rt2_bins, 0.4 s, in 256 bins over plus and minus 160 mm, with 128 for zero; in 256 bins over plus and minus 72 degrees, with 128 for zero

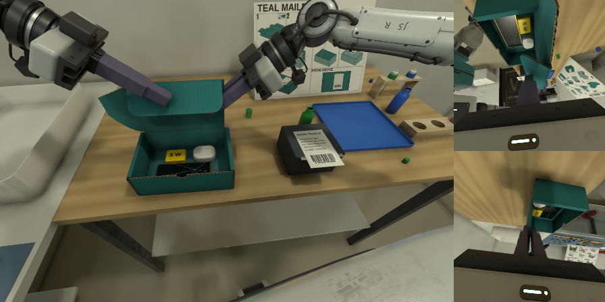R 500 -89 137, 14 75 -64, -98 19 0, 9. L 480 1 200, -15 -76 -64, 98 -21 1, 0. Base. Head -17 49. Camera 144 -23 401, 63 -19 -75, -29 -96 0

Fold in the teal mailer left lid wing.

0 128 128 128 128 128 128 246 126 128 153 128 128 128 254 128 128 128 128 128
